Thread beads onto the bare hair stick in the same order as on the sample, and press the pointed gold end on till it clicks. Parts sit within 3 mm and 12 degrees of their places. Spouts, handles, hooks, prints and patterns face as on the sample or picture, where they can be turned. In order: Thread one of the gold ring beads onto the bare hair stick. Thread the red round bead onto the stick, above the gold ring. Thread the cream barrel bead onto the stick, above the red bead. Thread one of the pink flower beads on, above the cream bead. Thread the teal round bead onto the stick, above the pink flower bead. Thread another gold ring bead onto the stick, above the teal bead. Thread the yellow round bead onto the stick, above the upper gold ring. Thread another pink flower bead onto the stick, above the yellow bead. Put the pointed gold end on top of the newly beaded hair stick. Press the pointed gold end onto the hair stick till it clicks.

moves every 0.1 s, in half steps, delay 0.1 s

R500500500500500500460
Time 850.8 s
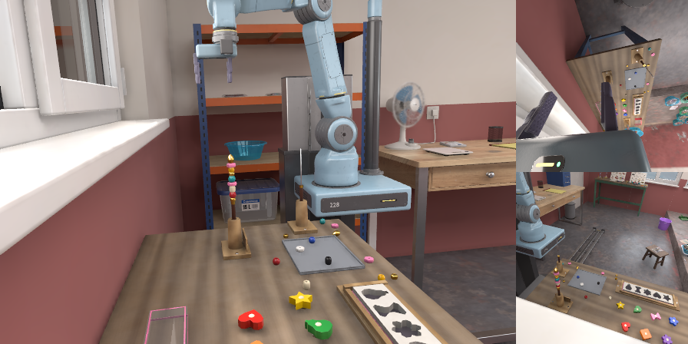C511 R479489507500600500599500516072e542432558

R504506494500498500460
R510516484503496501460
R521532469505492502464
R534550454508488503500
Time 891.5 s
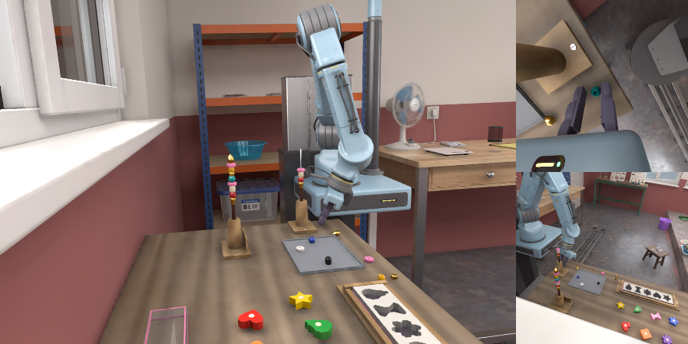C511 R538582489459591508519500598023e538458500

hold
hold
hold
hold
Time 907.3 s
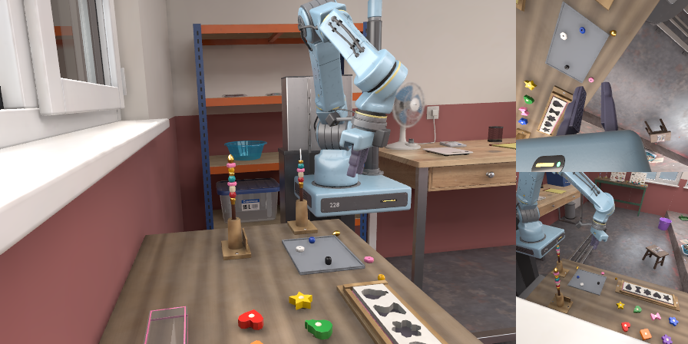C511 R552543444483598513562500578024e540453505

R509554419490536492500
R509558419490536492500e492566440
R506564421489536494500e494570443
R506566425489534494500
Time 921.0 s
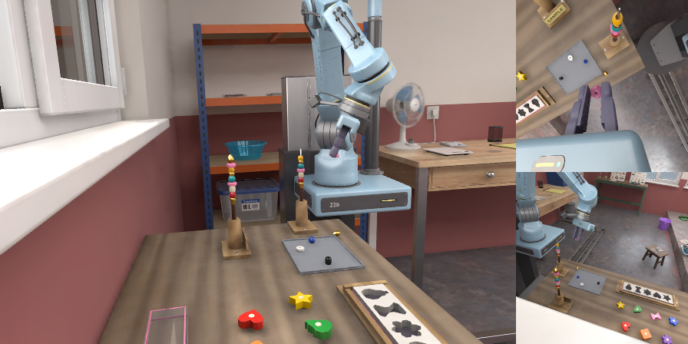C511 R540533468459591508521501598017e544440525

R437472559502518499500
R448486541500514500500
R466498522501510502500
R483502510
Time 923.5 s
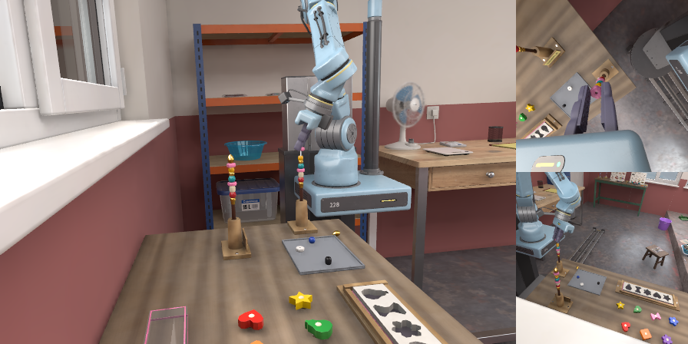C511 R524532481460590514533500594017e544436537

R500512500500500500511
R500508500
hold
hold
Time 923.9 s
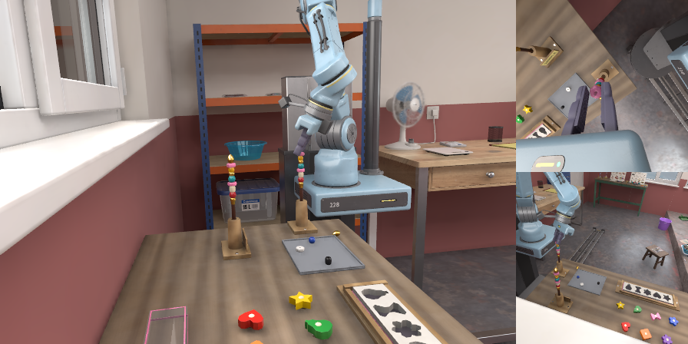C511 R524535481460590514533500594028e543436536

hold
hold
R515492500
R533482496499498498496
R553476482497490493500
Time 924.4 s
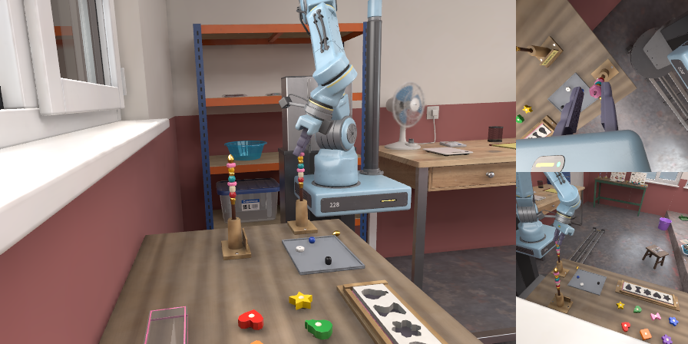C511 R525534481460590514533500594028e543436536

R567480468495480485500
R572496454495468474500
R566516448495458465500
R545538453496454462500e451520474
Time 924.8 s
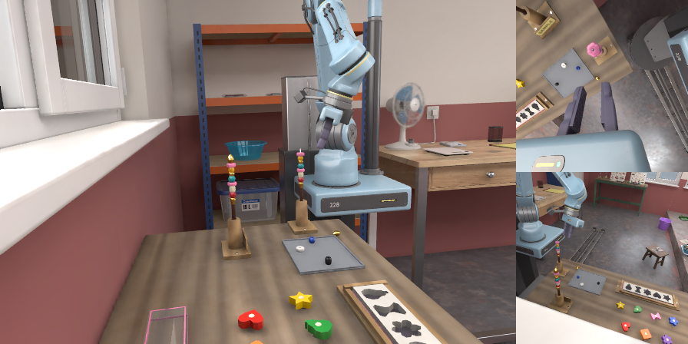C511 R538531474469595506519500598024e546435537

R520554462498454461500
R500570471502454462500
R489582476505452463500
R482592484508454465500
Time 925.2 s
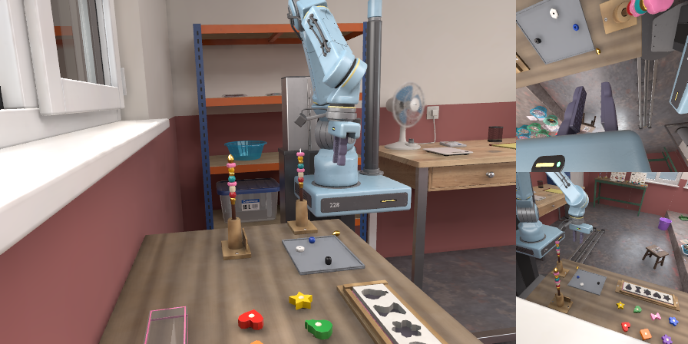C511 R545541466495600500484499599024e533441529

R479598492511456466500
R484600498513460470500
R489594505511466475500
R496572506508476483500
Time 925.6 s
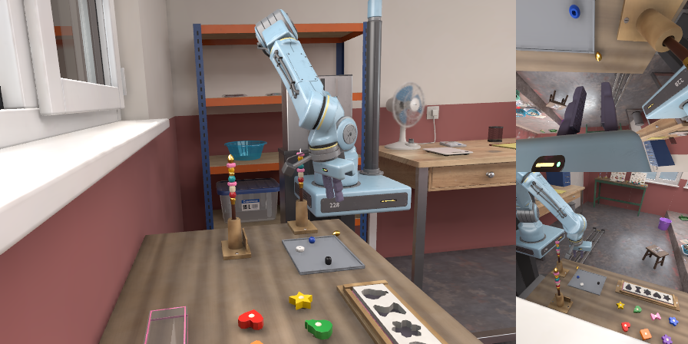C511 R541562464519598511452499588024e510460517

R501546506505486491500
R502522504503494497500
R501510502
hold
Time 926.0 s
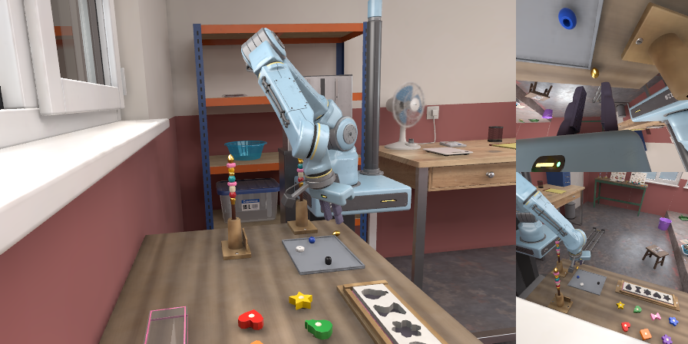C511 R541573465525595518441500581024e503470511

hold
hold
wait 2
R503512501
R507524501
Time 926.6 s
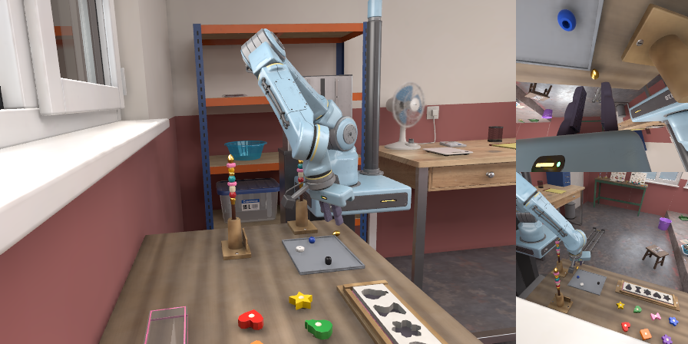C511 R541574465525595518441500581024e503470511

R509530500
R509530500
R505526502
R503520503
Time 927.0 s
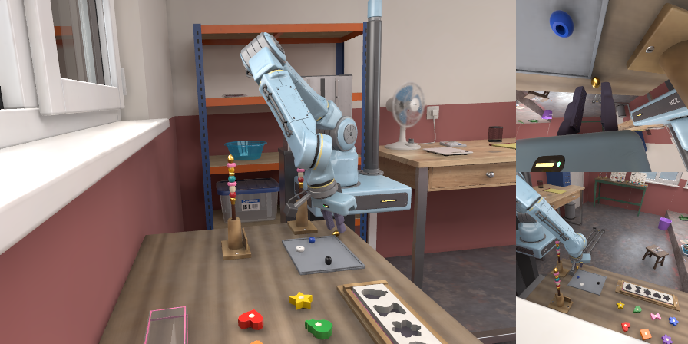C511 R542580465525595518441500581024e503474507

R503510501
hold
hold
R500500500500500500476
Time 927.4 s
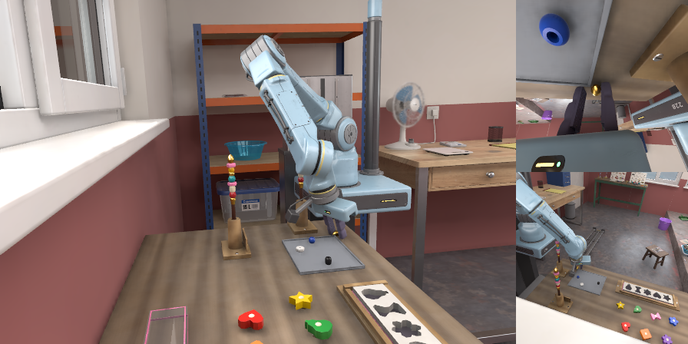C511 R543582465525595518441500581024e503475506

hold
hold
hold
hold
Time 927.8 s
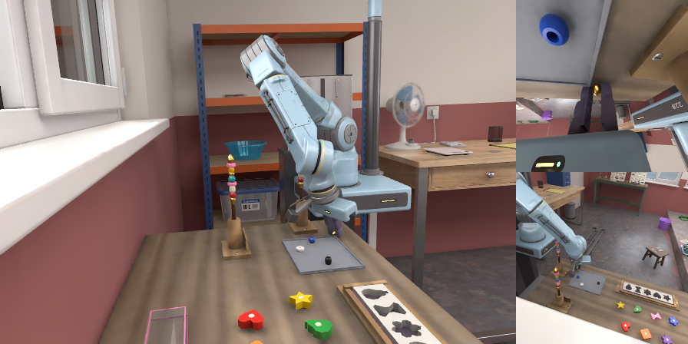C511 R543582465525595518441500581013e503475506

hold
hold
hold
R497482497498502505500
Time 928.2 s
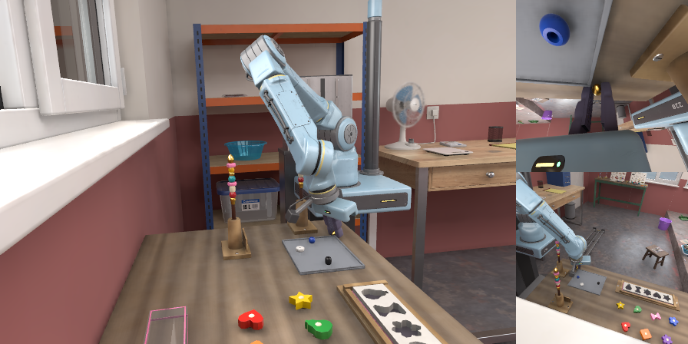C511 R543582465525595518441500581013e503475506

R492462493492506512500
R486434489484514523500
R482414484478520534500
R479408483476524544500e601398544
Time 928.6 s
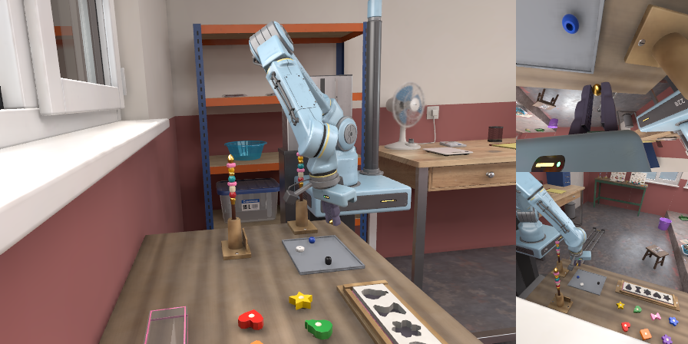C511 R540572463514599508448500585013e508466510

R480414485478524547500e610412540
R478426490478526549500e612432533
R479434496481526550500
R478442501485526553500
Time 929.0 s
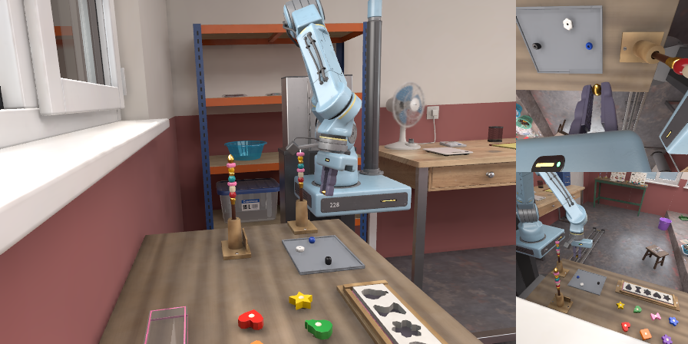C511 R536554461479597492465500594013e531447519

R477448504487526554500
R477452508488526556500
R475452513490526555500
R477454517494526555500
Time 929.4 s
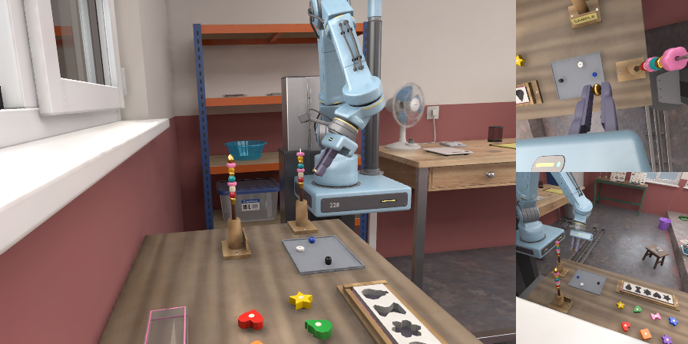C511 R530541462437577491487501599013e551441520

R479458522499526555500
R481460526501526556500
R482462528503528556500
R482466528507526554500e531530451
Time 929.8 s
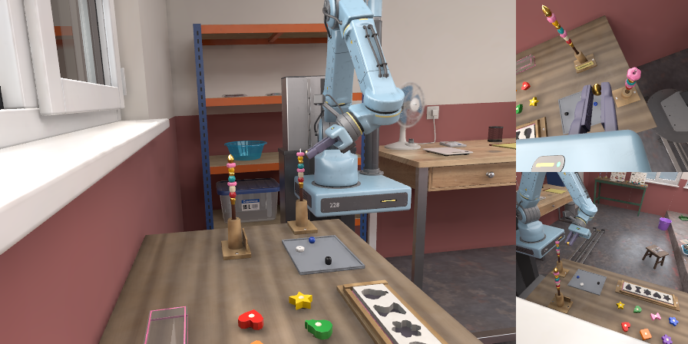C511 R526533467414550503504501600013e558443516

R482472528508524551500
R485482524507520541500
R491492515506514528500
R493498510504508514500
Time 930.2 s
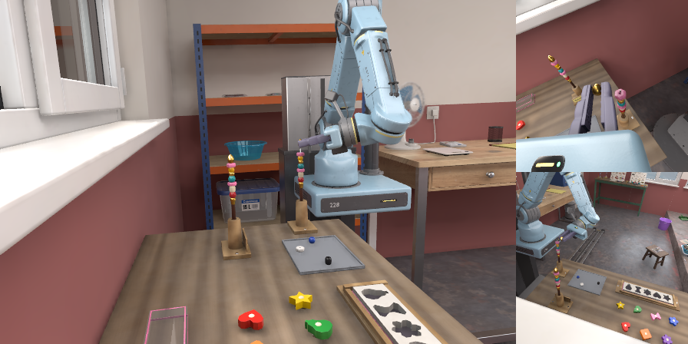C511 R523527472404519519520501598013e564449507

hold
R499502503
hold
hold
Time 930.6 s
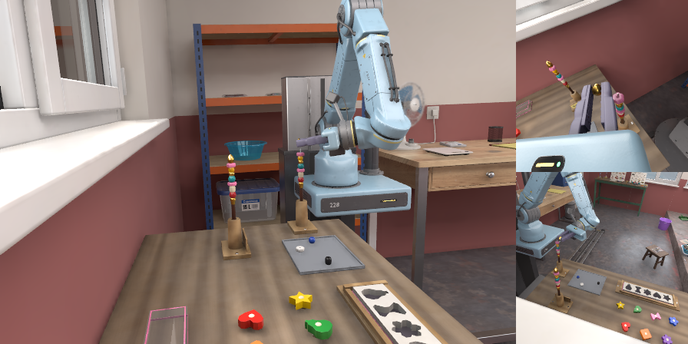C511 R522527473404516522522501598013e566450505

R498500501
hold
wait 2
R502500505506500499500
R505500511513500499500
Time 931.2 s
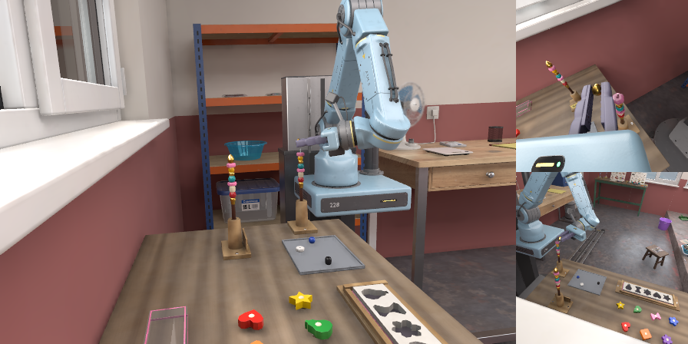C511 R522527473404516522522500598013e566450505

R505502515514500498500
R506502517516500497500
R506502517518500496500
R506502517518500496500
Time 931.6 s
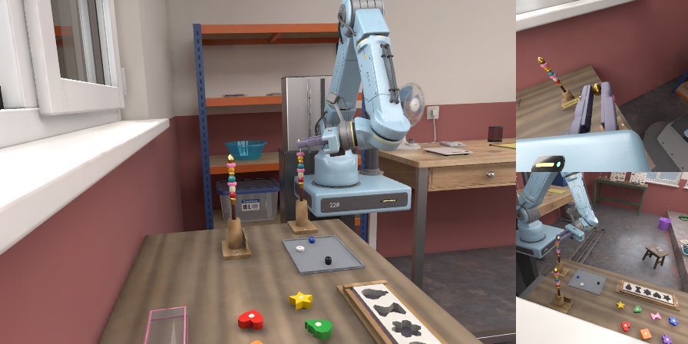C511 R523528477404515523522488597013e567450506

R502504514514502496500
R502506510510502498500
R500508504
R496508502
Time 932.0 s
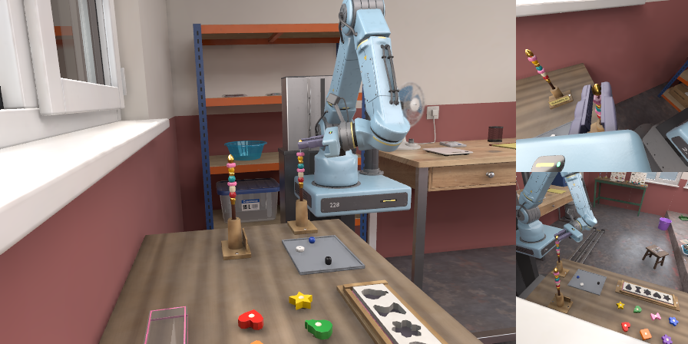C511 R524529480404514525522479595013e567450506

R496506502
R500506500
R502506499
hold
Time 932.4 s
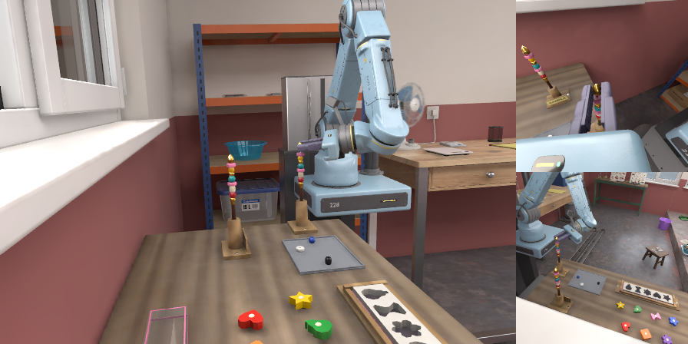C511 R524530480404514526522478595013e567451504

R500500500
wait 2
R500502500
R500502500500500500510
R500502500500500500509
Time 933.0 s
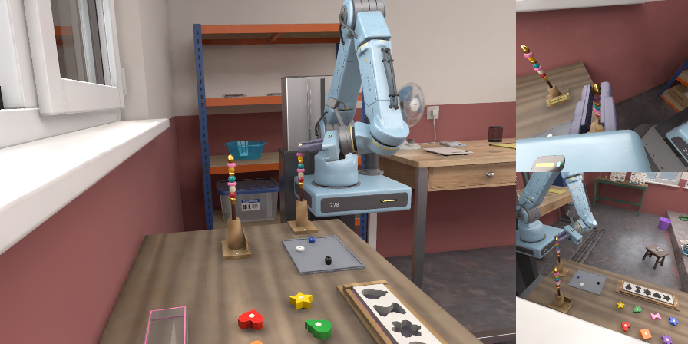C511 R524531480404514526522478595013e567451504

hold
hold
hold
hold
R499494503497498503500
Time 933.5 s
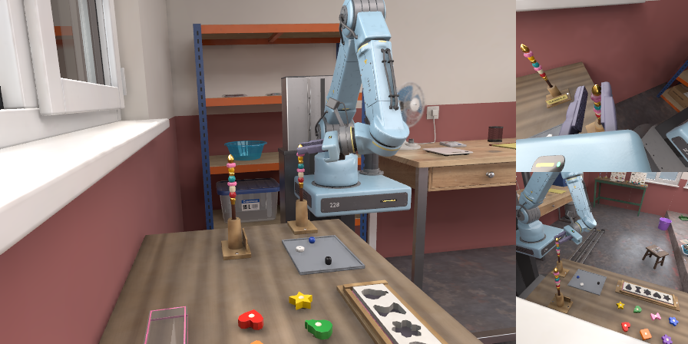C511 R524531480404514526522478595022e567451504

R500488504493498508500
R499486503488500512500
R498488501487500515500
R497488499487498515500
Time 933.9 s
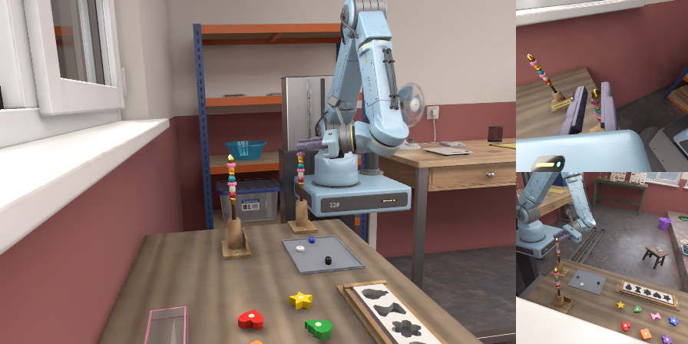C511 R523528480403510524523486596022e568451504

R500488500489498514500
R497488497489498514500
R497490493488498512500
R495494489493500508500
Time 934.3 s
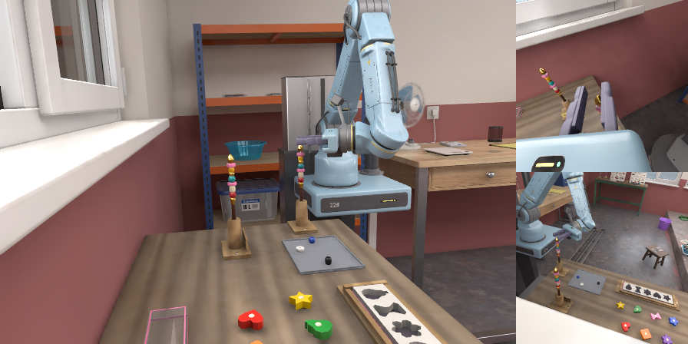C511 R523526480402502522522498598022e570452504

R493502485
R495508489
R498510496e491506491
R500510500
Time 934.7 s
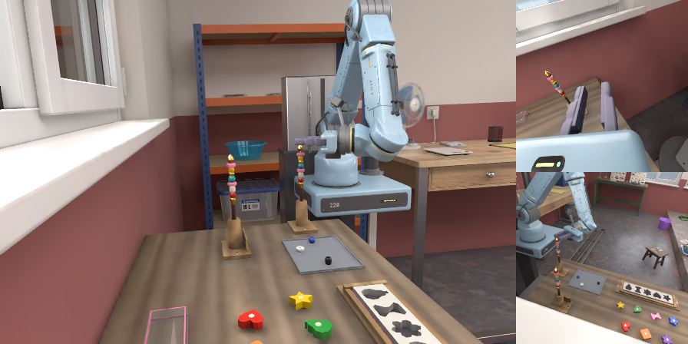C511 R522526478403500522522500597022e570453502

R500512500
R500516500
R500522500
R500524500
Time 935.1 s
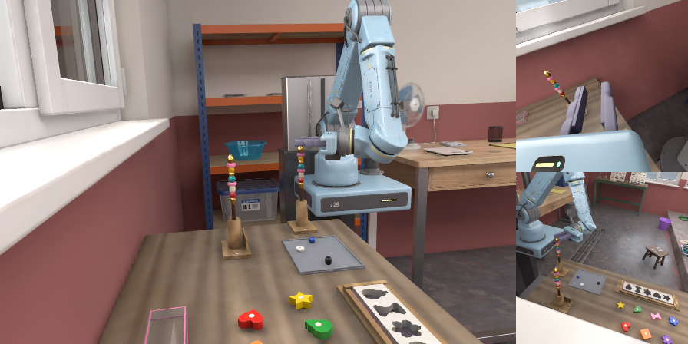C511 R522527478403499523523501597022e569454501

R501526497
hold
hold
R503526497
hold
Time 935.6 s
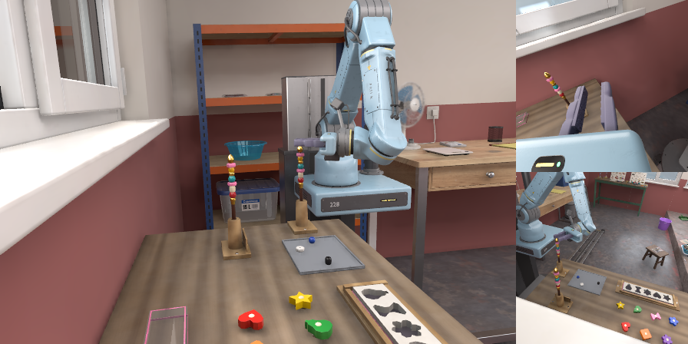C511 R522527478403497523523501597022e569455500

hold
R500518496
R500508496
R502498499
R503492503
